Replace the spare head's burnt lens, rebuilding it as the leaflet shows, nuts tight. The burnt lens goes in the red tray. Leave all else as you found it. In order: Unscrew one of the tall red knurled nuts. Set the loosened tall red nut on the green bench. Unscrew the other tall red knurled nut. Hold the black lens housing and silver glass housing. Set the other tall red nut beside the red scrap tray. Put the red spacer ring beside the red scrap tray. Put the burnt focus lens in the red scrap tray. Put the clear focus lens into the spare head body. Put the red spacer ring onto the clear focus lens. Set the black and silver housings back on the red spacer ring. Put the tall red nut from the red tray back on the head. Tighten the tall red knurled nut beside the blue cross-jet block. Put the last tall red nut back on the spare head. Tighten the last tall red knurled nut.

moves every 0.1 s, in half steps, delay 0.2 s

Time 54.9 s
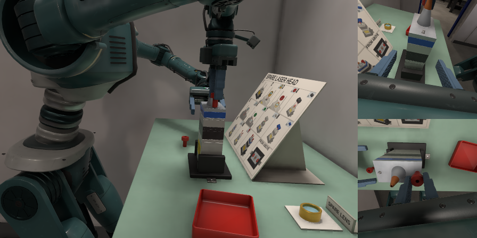C514 R524527420500600500536500407024e513472346 L524541452499535406400500501084e479500558

R504500503499380498500
R504500503499382498500
R504500503500382500500
R504500503500382500500
R504500503500382500500
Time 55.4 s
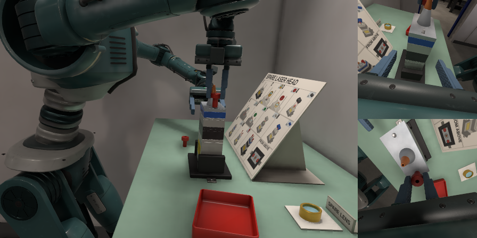C514 R525527420500600500599500484024e514476346 L524541452499535406400500501084e479500558

R502500504500382500500e503508505
R502500504499382498500
R502500504499380498500
R502500504500380500500
R502500504500380500500
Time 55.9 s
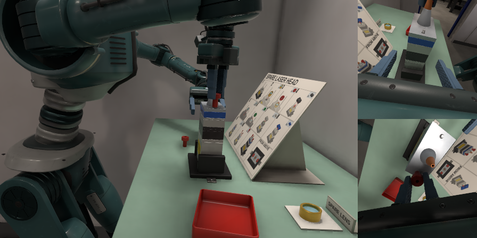C514 R525526420500600500564500577024e515479347 L524541452499535406400500501084e479500558

R502500504500382500500
R502500504500382500500
R502500504499382498500e502506504
R502500504499382498500
R502500504499382498500
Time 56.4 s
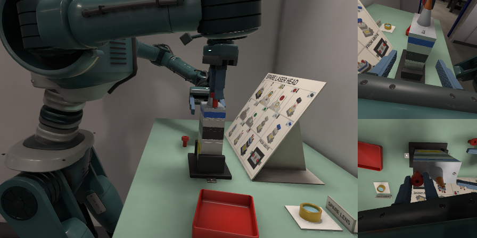C514 R525526420500600500464500593024e515483347 L524541452499535406400500501084e479500558

R502500504499388498500
R502502504499428498500
R502502504499470498500
hold
hold
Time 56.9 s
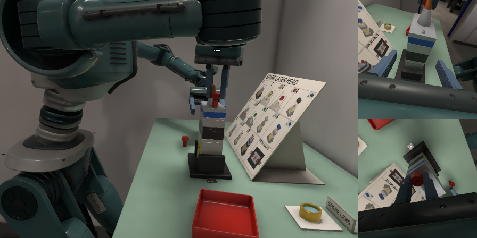C514 R525526420500600500407500537024e516486347 L524541452499535406400500501084e479500558

R502502504500500500515
R502502504500500500510
hold
hold
R499498498500508500500
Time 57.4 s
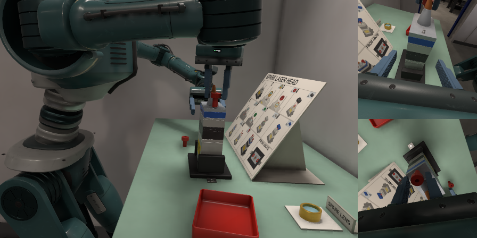C514 R525527421499600500407500536034e516486348 L525542452499535406400500501084e479500558

R500498500500546500500
R502500499502588499500
R500500500502610499500e497484499
R500500500500616500500
R500500500500618500500
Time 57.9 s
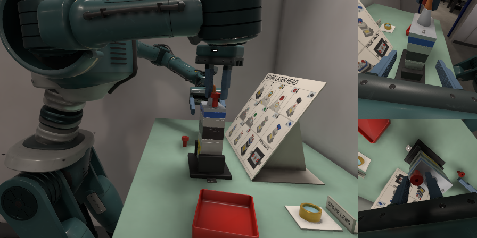C514 R525527420500600500429500570034e516485348 L525542452499535406400500501084e479500558

R500500500500618500500
R499500498502616499500
R500500500502616499500
R500500500503616501500
R500500500503618501500e496482497
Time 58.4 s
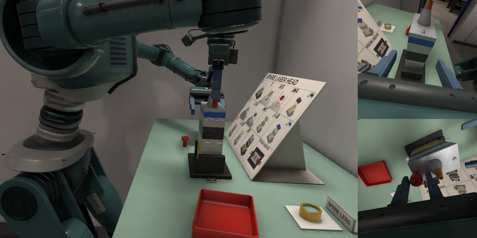C514 R525527420500600500525500597034e515482347 L525542452499535406400500501084e479500558

R502500499500616500500
R500500500500618500500
R500500500502618499500
R500500500502616499500
R500500500503616501500
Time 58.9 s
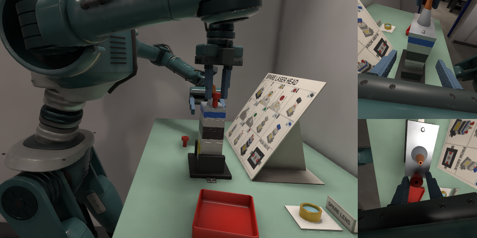C514 R525527420500600500597500526034e515478347 L525542452499535406400500501084e479500558

R500500500501616502500e496482500
R502500499500616500500
R500498500500616500500
R500500500502616499500
R500500500502616499500
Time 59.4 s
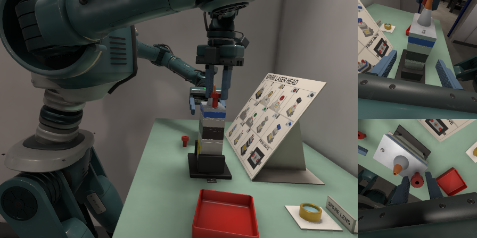C514 R525527420500600500571500430034e514474347 L525542452499535406400500501084e479500558

R500500500502616499500
R500498500500618500500e495476503
R500500500501616502500
R500500500502616499500
R500500500502618499500
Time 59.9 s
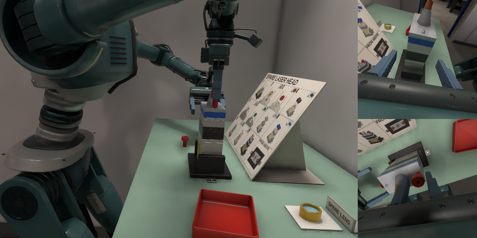C514 R525526420500600500475500403034e513470347 L524541452499535406400500501084e479500558

R500500500500610500500
R500500500501570502500
R500498500
R500498500500504500500
hold
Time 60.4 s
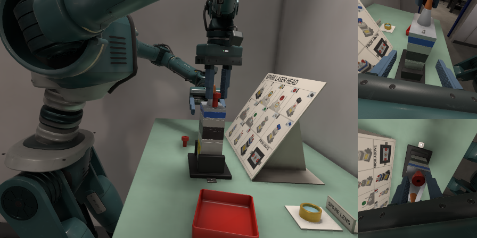C514 R525527420500600500411500454034e511466347 L525542452499535406400500501084e479500558

hold
R500500500500500500481
hold
hold
hold
